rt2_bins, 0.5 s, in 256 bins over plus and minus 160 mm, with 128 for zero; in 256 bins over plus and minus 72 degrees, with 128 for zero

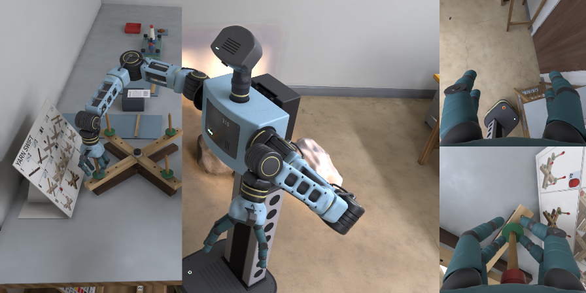R 481 -294 125, 2 7 -100, 75 -66 -4, 24, tips 19 -21 132, 19 19 131, -19 19 131, -19 -19 131. L 403 470 435, 41 24 -88, 73 -67 16, 112, tips 19 66 131, 19 -66 131, -19 -66 131, -19 66 131. Base. Camera 810 906 1196, -48 -63 -61, -83 56 7

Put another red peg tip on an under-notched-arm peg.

0 125 128 149 129 125 128 171 128 128 128 128 128 128 128 128 128 128 128 128 127 128 128 128 128 128 0 128 128 128 128 128 128 128 128 128 128 128 128 128 128 128
